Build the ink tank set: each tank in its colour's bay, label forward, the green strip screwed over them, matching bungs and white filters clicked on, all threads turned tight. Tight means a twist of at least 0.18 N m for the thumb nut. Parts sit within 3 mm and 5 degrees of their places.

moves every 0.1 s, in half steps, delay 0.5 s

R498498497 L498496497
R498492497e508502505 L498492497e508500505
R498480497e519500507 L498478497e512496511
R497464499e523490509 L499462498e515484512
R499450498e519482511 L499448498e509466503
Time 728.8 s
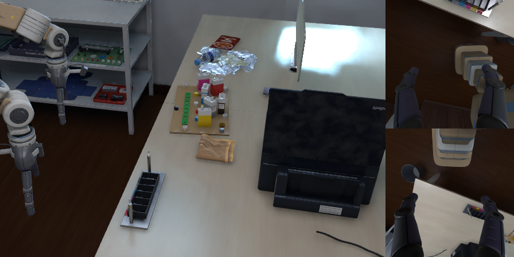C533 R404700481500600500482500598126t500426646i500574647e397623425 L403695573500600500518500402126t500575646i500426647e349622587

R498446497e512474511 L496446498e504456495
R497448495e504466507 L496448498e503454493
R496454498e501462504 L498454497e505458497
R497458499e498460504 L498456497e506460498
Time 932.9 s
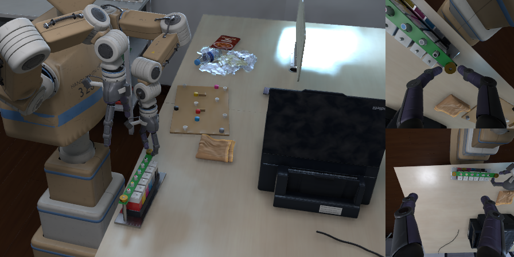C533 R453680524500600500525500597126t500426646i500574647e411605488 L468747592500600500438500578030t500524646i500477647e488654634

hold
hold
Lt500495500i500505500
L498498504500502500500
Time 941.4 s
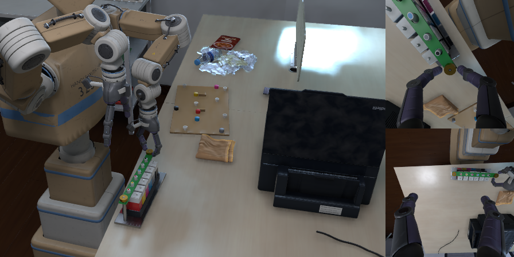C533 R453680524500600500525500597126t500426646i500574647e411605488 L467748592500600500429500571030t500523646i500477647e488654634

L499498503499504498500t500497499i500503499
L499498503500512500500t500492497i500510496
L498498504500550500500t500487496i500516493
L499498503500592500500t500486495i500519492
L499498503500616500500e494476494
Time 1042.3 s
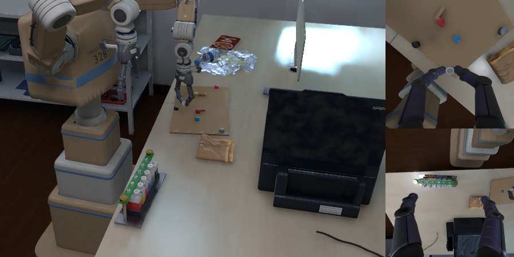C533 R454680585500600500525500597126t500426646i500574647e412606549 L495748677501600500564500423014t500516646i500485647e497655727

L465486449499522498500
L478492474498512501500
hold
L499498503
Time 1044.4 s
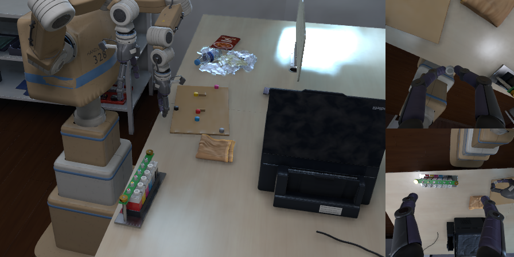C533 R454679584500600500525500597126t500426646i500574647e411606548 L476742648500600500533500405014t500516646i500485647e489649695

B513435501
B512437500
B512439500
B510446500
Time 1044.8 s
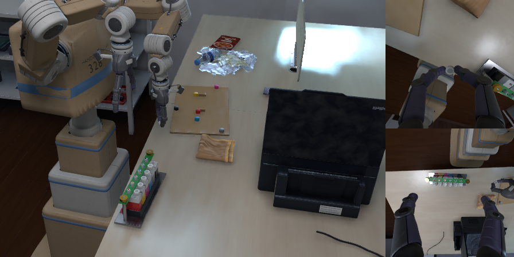C533 R453680563500600500525500597126t500426646i500574647e411606530 L475742628500600500533500406014t500516646i500485647e487649677

B509453500
B507465500
B505475501
B502488501
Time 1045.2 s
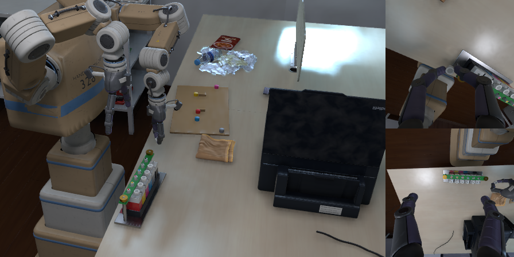C533 R451680535500600501524500597126t500426646i500574647e409606503 L474742600500600500533500406014t500516646i500485647e486649650

hold
hold
hold
hold
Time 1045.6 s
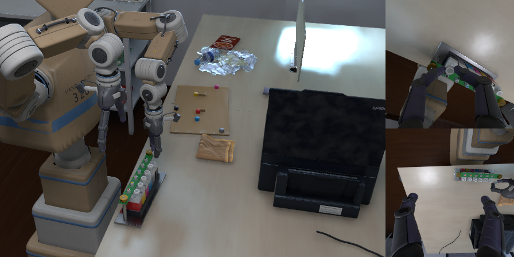C533 R450680517500600500524500597126t500426646i500574647e409606483 L473742581500600500533500406014t500516646i500485647e485649630

hold
hold
hold
hold
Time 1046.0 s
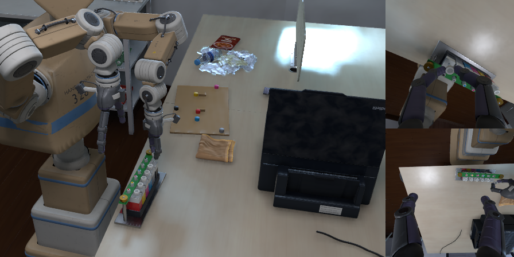C533 R450679516500600500524500597126t500426646i500574647e409606480 L473742581500600500533500406014t500516646i500485647e485649627

hold
hold
L494500506
L491502508
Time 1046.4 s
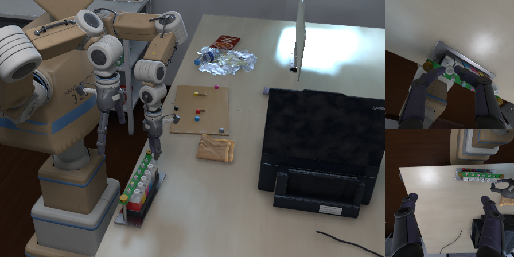C533 R450680515500600500524500597126t500426646i500574647e408606479 L473742580500600500533500406014t500516646i500485647e485649626

L493508507
L496514505
L498516504
L499514503
L498512501
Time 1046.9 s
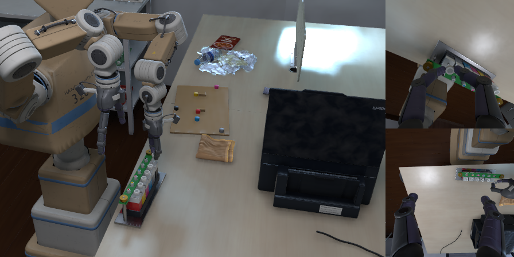C533 R450680516500600500524500597126t500426646i500574647e408606479 L472742580500600500533500406014t500516646i500485647e485649627

L497510502
L498508504
L499508503
hold
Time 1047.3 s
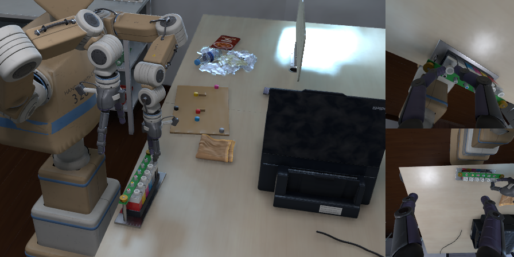C533 R450680516500600500524500597126t500426646i500574647e408606479 L472745581500600500533500406014t500516646i500485647e485651627

hold
hold
Lt500498499i500503499
L499498503500498500500t500499500i500501500
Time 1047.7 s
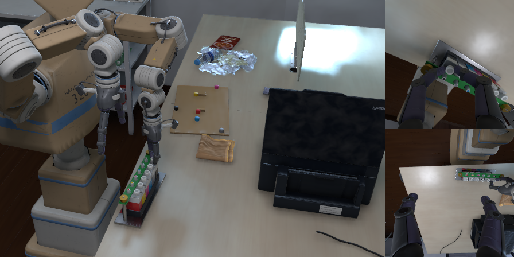C533 R450680516500600500524500597126t500426646i500574647e408606479 L471748581500600500533500406014t500516646i500485647e485653626

L499498503500496500500t500502500i500498500
L498494504500496500500t500504500i500496500
L500472514499494498500
L505452530499490498500i500497500
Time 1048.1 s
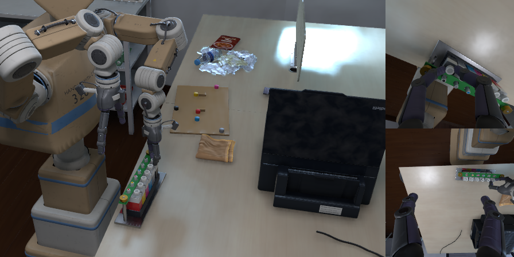C533 R450680516500600500524500597126t500426646i500574647e408606479 L472749581500600500533500406014t500516646i500485647e485654626

L514460562500484500500i500498500
L521480594501478502500e527472585
L523500609501472502500e524476596
L524508611500466500500e520492601
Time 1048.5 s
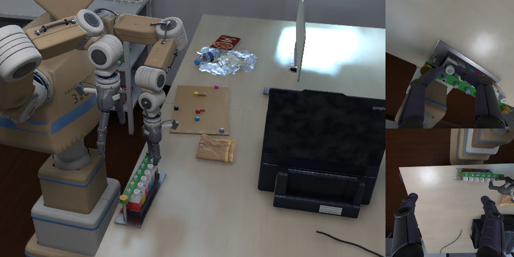C533 R450680516500600500524500597126t500426646i500574647e408606479 L472748581500600500535500407019t500519646i500483647e485654626

L524512611500462500500e514506603
L523514609501462502500
L522516607501460502500
L523516609502458499500
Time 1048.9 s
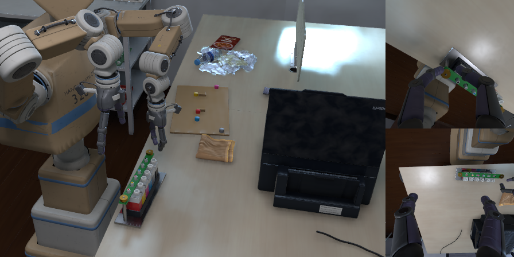C533 R450680516500600500524500597126t500426646i500574647e408606479 L475742596500600500548500412023t500520646i500481647e489648639

L522514607502456499500
L523514609500454500500
L525516608500452500500
L524516606502452499500
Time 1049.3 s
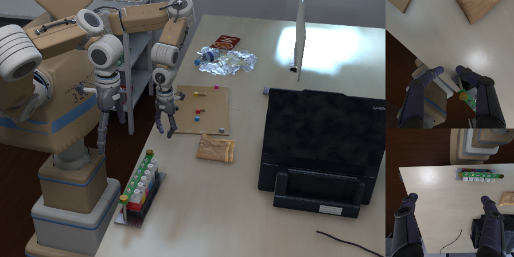C533 R450680516500600500524500597126t500426646i500574647e408606479 L481745619500600499570500428023t500520646i500480647e492648661

R497498499 L525514608503450501500
L524514606500452500500
L525514608500450500500
L524514606502452499500
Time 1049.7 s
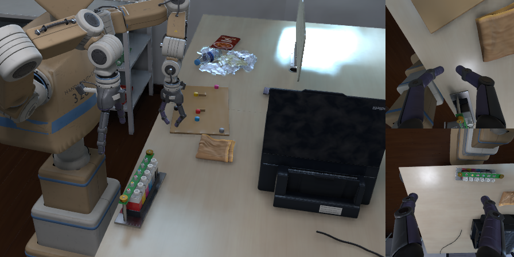C533 R450679516500600500524500597126t500426646i500574647e408606479 L486749642500600499589500455023t500520646i500480647e488651686

L523514605502452499500
L524514606502450499500
L523514605502452499500
L523514605502456499500
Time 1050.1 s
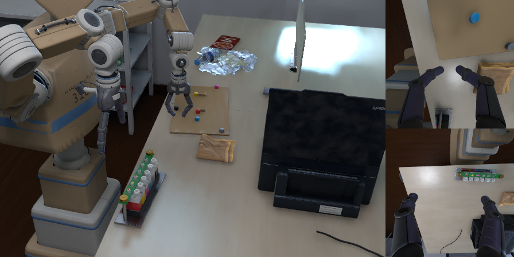C533 R450679516500600500524500597126t500426646i500574647e408606479 L492752665500600499600500490023t500520646i500480647e476655706

L525512605502456499500
L524512606502458499500
L524514606502460499500
L524514606502462499500
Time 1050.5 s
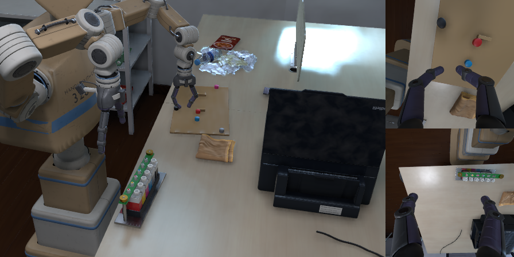C533 R450679516500600500524500597126t500426646i500574647e408606479 L497756688500600499596501527023t500520646i500480647e464659718

L524512603502466499500
L525512601502468499500
L521510584503472498500
L514506562504476499500
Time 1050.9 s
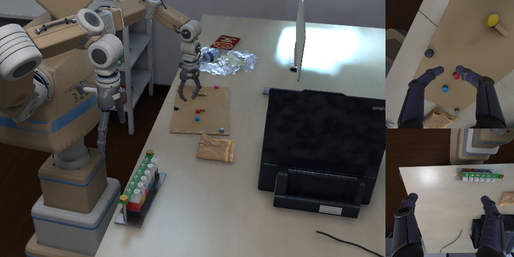C533 R450679516500600500524500597126t500426646i500574647e408606479 L502760711500600499583501556023t500520646i500480647e458661722

L506502534503486501500
L502498511
hold
hold
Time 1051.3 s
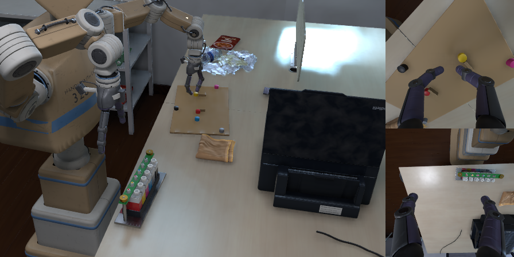C533 R450679516500600500524500597126t500426646i500574647e408606479 L508763733500600498567501574023t500520646i500480647e462664719

hold
hold
L498496497
L496494493
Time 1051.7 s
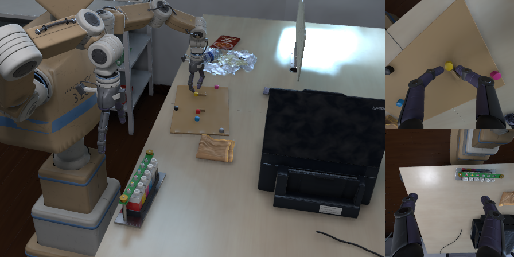C533 R450679516500600500524500597126t500426646i500574647e408606479 L509764739500600500560501580023t500520646i500480647e467667715

hold
hold
hold
hold
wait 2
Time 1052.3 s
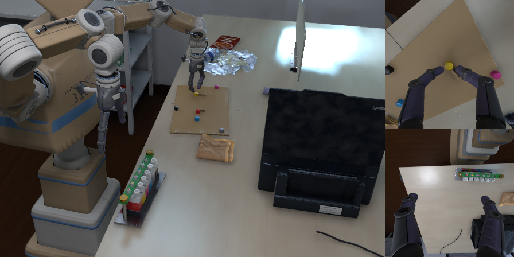C533 R450679516500600500524500597126t500426646i500574647e408606479 L509764739500600500560500580023t500520646i500480647e467667715

L501512497t500502500i500497500
L501524497
L499524496t500502500
L499516498
L497506499
hold
L496496498
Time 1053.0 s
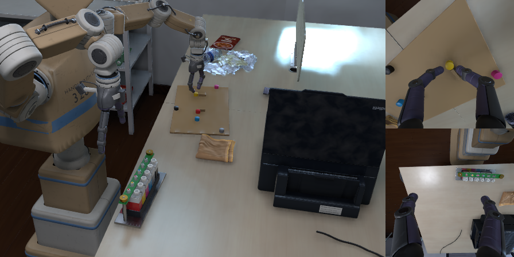C533 R450679516500600500524500597126t500426646i500574647e408606479 L510765739500600500560500580024t500521646i500480647e467668715

hold
Lt500495500i500506500
hold
L496496498499502498500t500495500
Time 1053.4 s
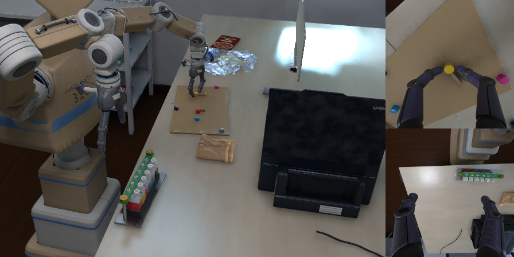C533 R450679516500600500524500597126t500426646i500574647e408606479 L510770739500600500560500580028t500523646i500478647e469671713

L496496498499504498500t500495500i500506500
L497496499502504499500t500495500i500506500
Lt500498499i500505498
L497496499500504500500t500498498i500506497
hold
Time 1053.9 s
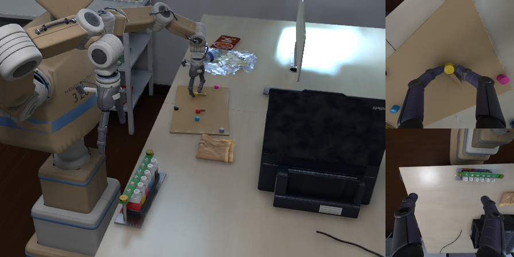C533 R450679516500600500524500597126t500426646i500574647e408606479 L510770739500600500560500580022t500519646i500481647e468671713

L497490495500504500500t500496498
L495470484500506500500t500496499i500504499
L491452468500510500500
L485454436500516500500
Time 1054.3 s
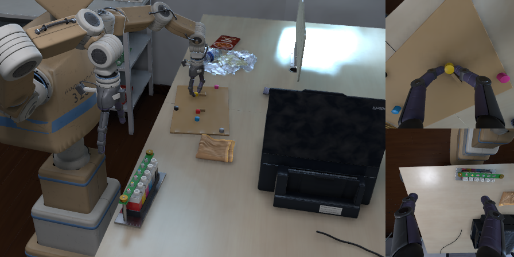C533 R450679516500600500524500597126t500426646i500574647e408606479 L510770739500600500562500578017t500517647i500483648e468670714

L479468409500522500500
L476474394500528500500
L476478389500530500500
L476480389498534501500
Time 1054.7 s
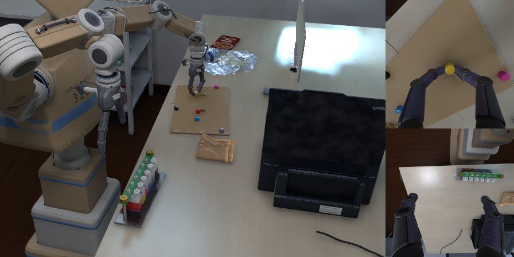C533 R450679516500600500524500597126t500426646i500574647e408606479 L510768738500600500565500576016t500517646i500484646e467668715

L476480389498536501500
L476482389498538501500e525488486
L475482388498540501500
L474480393498540501500
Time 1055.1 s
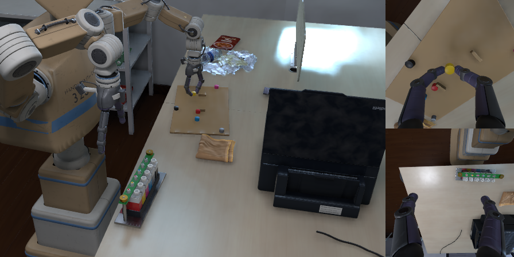C533 R450679516500600500524500597126t500426646i500574647e408606479 L506760721501600500576499565017t500517646i500484647e459662721

L469480394499542503500
L465480391499544503500
L465480394498544501500
L465480394498546501500e557486441
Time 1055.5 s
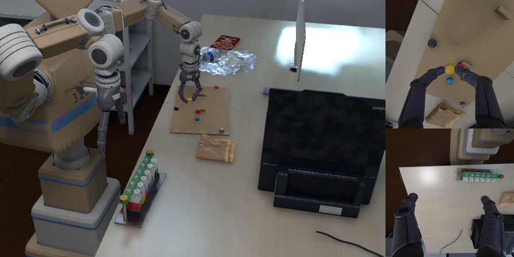C533 R450679516500600500524500597126t500426646i500574647e408606479 L502757697501600501590499544017t500517646i500484647e460661720

L465480394498546501500e559482429
L466480393498544501500
L466480396500544500500
L465480394500544500500
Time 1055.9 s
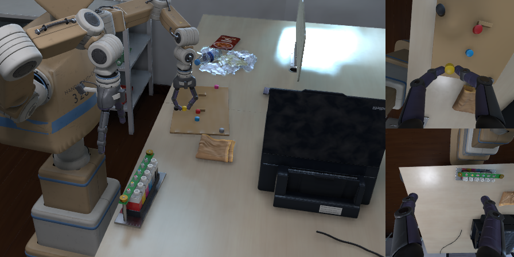C533 R450679516500600500524500597126t500426646i500574647e408606479 L496753675501600501599499514017t500517646i500484647e469659714

L463480395498544501500e541474387
L462480398498542501500e531468382
L461480399500540500500e523476385
L458480399498540501500e512486390
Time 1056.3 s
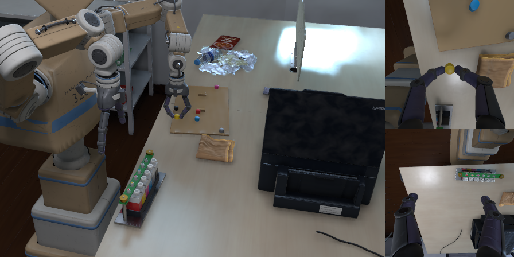C533 R450680516500600500524500597126t500426646i500574647e408606479 L489750653501600500598499481017t500517646i500484647e481656699

L457482401498538501500
L456482400500536500500
L456484400500534500500
L453492399498532501500
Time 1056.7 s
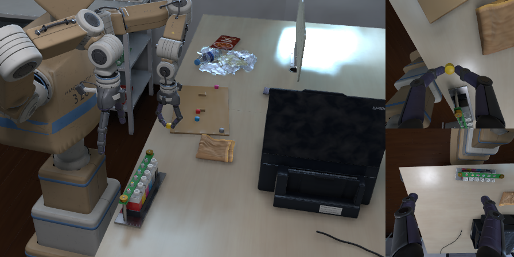C533 R450679516500600500524500597126t500426646i500574647e408606479 L482746630501600500587499450017t500517646i500484647e491651676

L456498407498528501500
L462498422498526501500
L471498440499522498500
L482498469499512498500
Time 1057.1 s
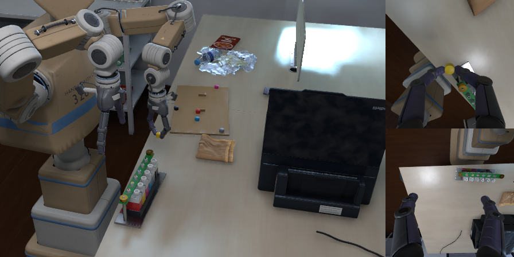C533 R450679516500600500524500597126t500426646i500574647e408606479 L473742609501600500570500428017t500517646i500484647e492648651

hold
L499498503
L499498503498500501500
hold
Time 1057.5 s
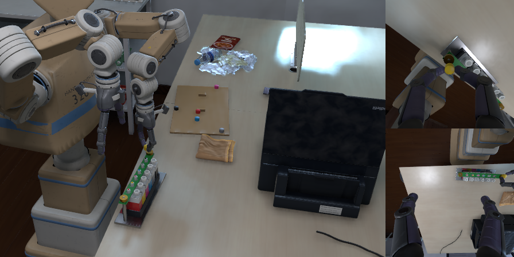C533 R450680515500600500524500597126t500426646i500574647e408606479 L464742588500600501552501415017t500517646i500484647e486649630

hold
L499498503
hold
L501498504
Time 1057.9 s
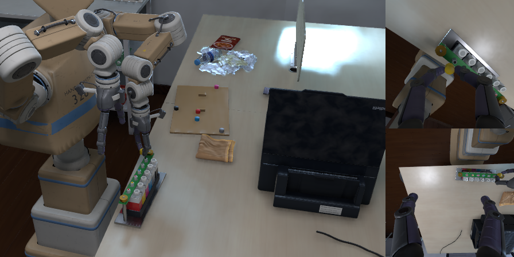C533 R450680516500600500524500597126t500426646i500574647e408606479 L462742584501600500548500412017t500517646i500484647e484649626

L500500507
L500500507
hold
hold
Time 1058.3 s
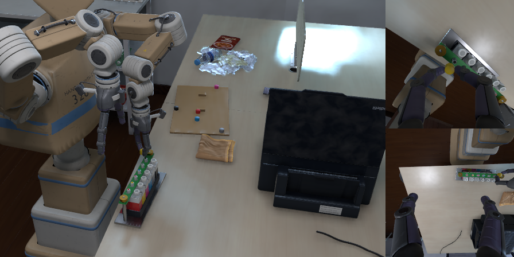C533 R450680515500600500524500597126t500426646i500574647e408606479 L462742584500600500547500412017t500517646i500484647e484649626

hold
B500496500
B502485500
B503469499
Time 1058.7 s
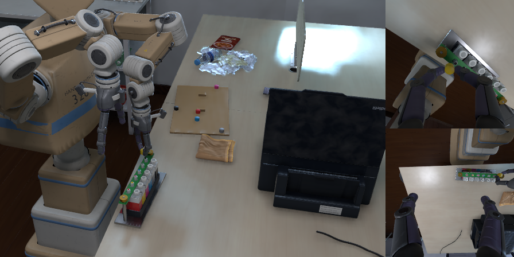C533 R450680516500600500524500597126t500426646i500574647e408606479 L462742585500600500548500412017t500517646i500484647e485649627

B504456499
B505448499
B506446499
B505450499
B504460499
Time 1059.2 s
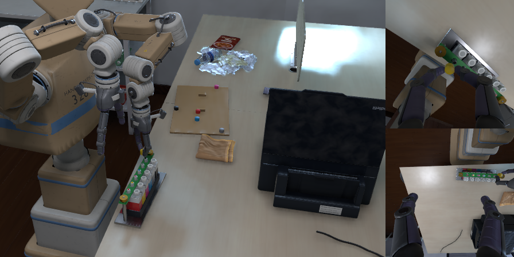C533 R450679514500600500524500597126t500426646i500574647e408606477 L462742583500600500547500412017t500517646i500484647e484649624

B502474499
hold
hold
hold
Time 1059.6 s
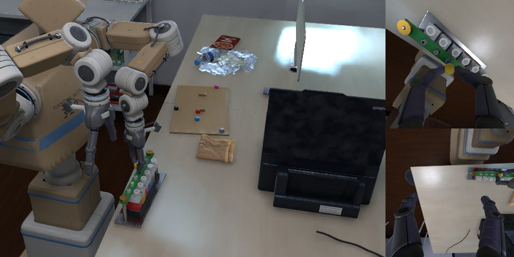C533 R446680492500600501524499597126t500426646i500574647e404606456 L459742561500600500547500412017t500517646i500484647e481649604

hold
hold
hold
hold
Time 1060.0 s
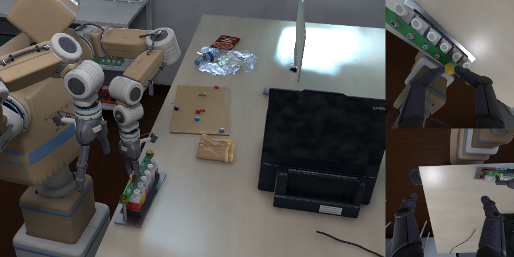C533 R444680480500600501525499597126t500426646i500574647e403606445 L457742549500600500547500412017t500517646i500484647e480649592

hold
hold
R498498501
hold
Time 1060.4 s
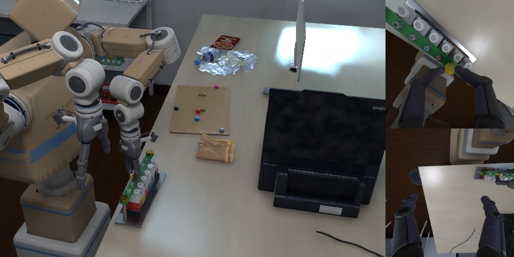C533 R445680481500600500525500597126t500426646i500574647e402606445 L457742550500600500547500412017t500517646i500484647e480649592

hold
hold
hold
hold
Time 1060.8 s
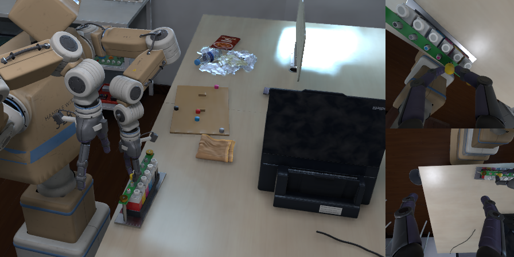C533 R445679481500600500525500597126t500426646i500574647e402606445 L457742550500600500547500412017t500517646i500484647e480649592

L497498502
hold
hold
hold
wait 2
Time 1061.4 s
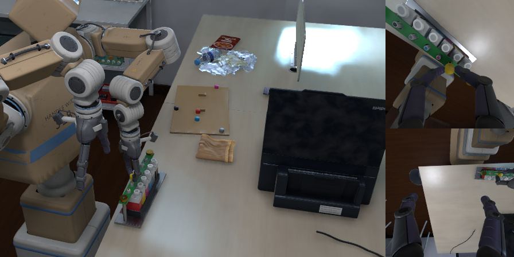C533 R445680481500600500525500597126t500426646i500574647e402606445 L457742550500600500547500412017t500517646i500484647e480649592

L498496501
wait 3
L497506502
L494514499
L494516499
L498512501
L499510503
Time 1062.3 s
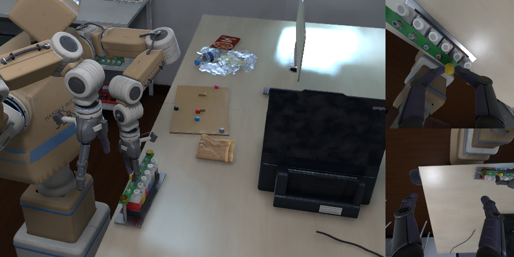C533 R445680481500600500525500597126t500426646i500574647e402606445 L457742550500600500547500412017t500517646i500484647e480649592

L497510502
L497508502
L498506501
hold
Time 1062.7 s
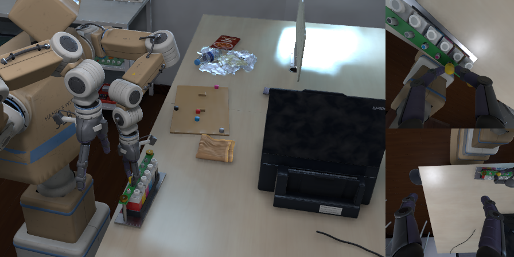C533 R445680481500600500525500597126t500426646i500574647e402606445 L456745549500600500547500412017t500517646i500484647e479651591

hold
hold
Lt500499500i500503499
L499498503500498500500t500501500i500501500
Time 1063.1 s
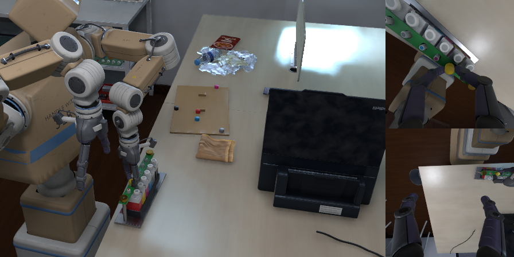C533 R445680481500600500525500597126t500426646i500574647e402606445 L456747549500600500547500412017t500517646i500484647e479653590

L499498503500496500500t500502500i500498500
L499494506500496500500t500504500i500495500
L502474513500494500500t500504500i500495500e503474512
L509456528500490500500i500495500e505450526
L522462560500482500500e517454556
